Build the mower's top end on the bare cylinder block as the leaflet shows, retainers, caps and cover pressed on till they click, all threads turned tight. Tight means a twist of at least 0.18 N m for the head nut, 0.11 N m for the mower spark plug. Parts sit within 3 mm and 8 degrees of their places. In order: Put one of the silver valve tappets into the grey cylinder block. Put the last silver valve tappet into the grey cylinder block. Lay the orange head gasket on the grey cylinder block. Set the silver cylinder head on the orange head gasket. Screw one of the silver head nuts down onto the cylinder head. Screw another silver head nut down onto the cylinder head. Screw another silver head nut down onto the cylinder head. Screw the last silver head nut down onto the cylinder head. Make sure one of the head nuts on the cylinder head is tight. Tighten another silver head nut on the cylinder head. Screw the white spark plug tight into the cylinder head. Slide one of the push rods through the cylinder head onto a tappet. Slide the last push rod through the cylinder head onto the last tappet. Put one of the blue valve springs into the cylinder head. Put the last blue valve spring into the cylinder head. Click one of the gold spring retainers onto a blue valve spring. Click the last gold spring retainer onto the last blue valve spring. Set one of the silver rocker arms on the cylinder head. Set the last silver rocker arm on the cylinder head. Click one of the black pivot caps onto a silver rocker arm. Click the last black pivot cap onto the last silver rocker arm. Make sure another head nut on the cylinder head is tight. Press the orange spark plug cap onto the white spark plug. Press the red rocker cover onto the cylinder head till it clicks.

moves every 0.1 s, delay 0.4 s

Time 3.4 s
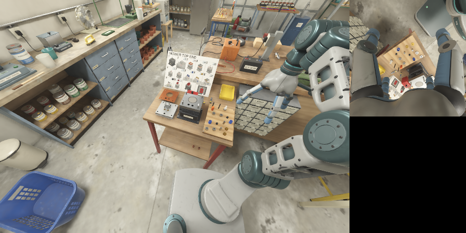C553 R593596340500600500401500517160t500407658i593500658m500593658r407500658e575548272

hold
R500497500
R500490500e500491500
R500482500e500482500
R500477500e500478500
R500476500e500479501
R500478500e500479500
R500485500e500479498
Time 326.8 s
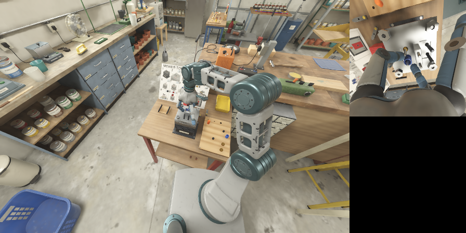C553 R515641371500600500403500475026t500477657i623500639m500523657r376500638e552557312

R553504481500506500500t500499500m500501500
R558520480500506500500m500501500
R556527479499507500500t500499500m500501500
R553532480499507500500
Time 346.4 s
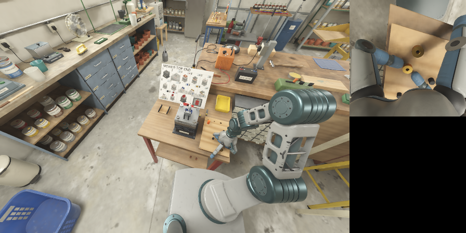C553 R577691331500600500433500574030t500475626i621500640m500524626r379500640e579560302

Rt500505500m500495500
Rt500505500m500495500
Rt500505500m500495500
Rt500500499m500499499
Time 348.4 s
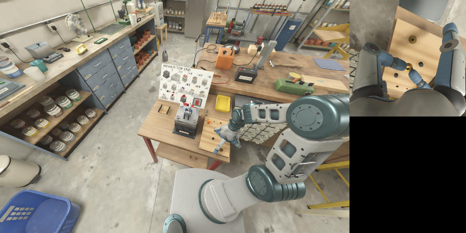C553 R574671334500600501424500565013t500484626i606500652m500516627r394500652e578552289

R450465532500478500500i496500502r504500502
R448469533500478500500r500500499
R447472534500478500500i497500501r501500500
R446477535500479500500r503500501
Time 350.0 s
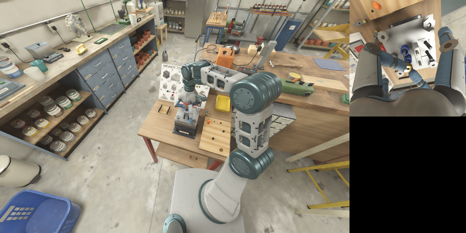C553 R515640371500600500402500482013t500485626i597500656m500516627r402500656e551556312

R500505500
R500505500
R501505500
R501505500
R500505500
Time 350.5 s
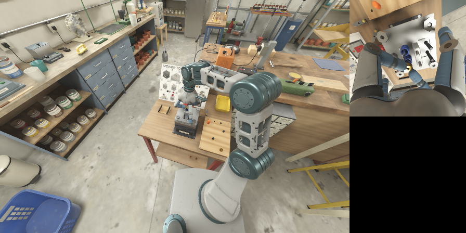C553 R515642371500600500402500483012t500484626i597500656m500516627r403500656e551556312

R500505500
R500505500
R500500500
hold
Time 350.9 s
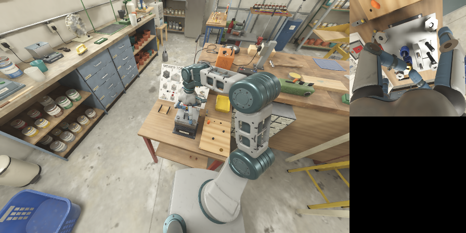C553 R515644371500600500402500482012t500484626i597500656m500516627r403500656e551557313

hold
hold
hold
hold
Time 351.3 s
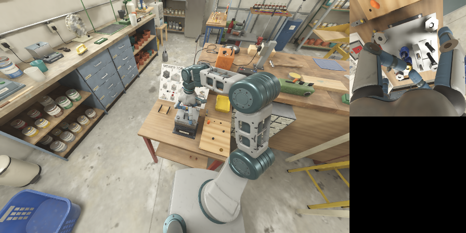C553 R515644371500600500402500483012t500484626i597500656m500516626r403500656e551557313

hold
R500502500
R500504500
R500505500
R500505500
R500500500
Ri501500500m500498500r499500500
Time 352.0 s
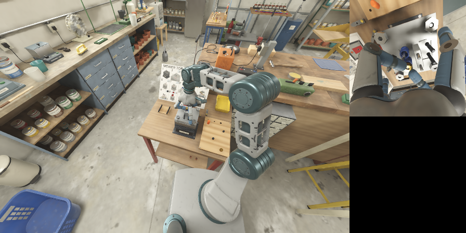C553 R515644371500600500402500483012t500484626i597500656m500516626r403500656e551557313

hold
hold
hold
hold
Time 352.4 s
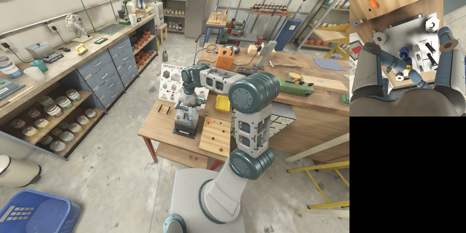C553 R515645371500600500402500483012t500484627i597500656m500515626r403500656e551557313

R500496500
R500492500
R500490500t500502499i499500500m500497498r501500500
R500491500
R500494501
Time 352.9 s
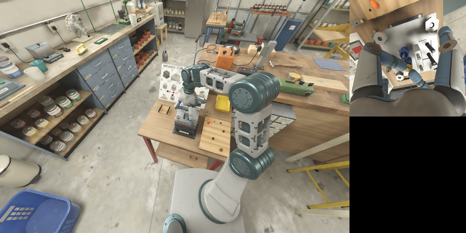C553 R515644371500600500402500483012t500484626i598500656m500515626r402500656e551557313

hold
hold
hold
hold
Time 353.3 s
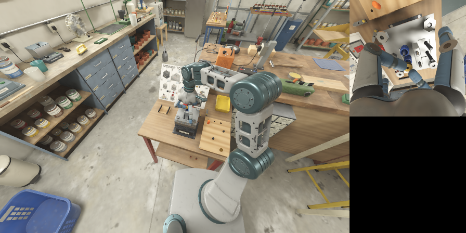C553 R515641371500600500402500482012t500485627i597500656m500515627r403500656e551556312

R501500499
R501501499
R500503500
R500505500
R500505500
R500505500
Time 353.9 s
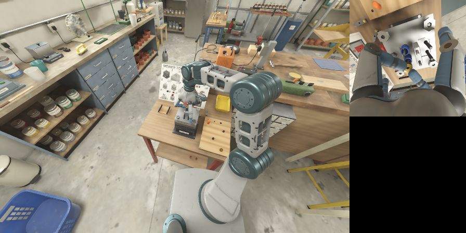C553 R515640371500600500402500483012t500485627i597500656m500515627r403500656e551556312

R500505500
R500505500
R500504500
R500504500
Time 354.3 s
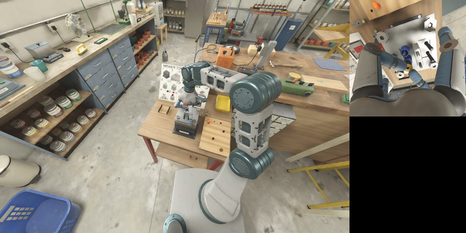C553 R515642371500600500402500483012t500485627i597500656m500515627r403500656e551556312

R500503500
R500500500
hold
hold
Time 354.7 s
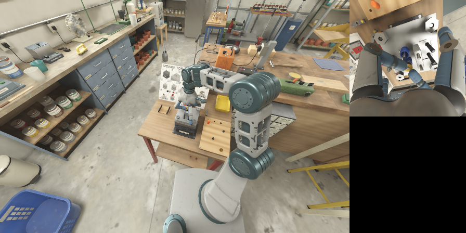C553 R515644371500600500402500483012t500485627i597500656m500515627r403500656e551557313

hold
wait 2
R500503500t500504497i502500499m500495496r497500499
R500505500t500507494i506500497m500490491r494500497
R500508500t500511490i505500498m500485485r495500498
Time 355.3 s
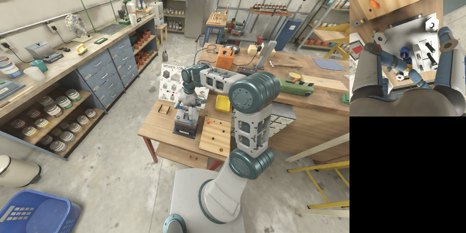C553 R515644371500600500402500483012t500485627i597500656m500515627r403500656e551557313

R500510500t500511490i501500500m500483485r499500500
R500511500i498500501r502500501
R500511500i496500502m500483485r503500501
R500511500
Rr502500501
hold
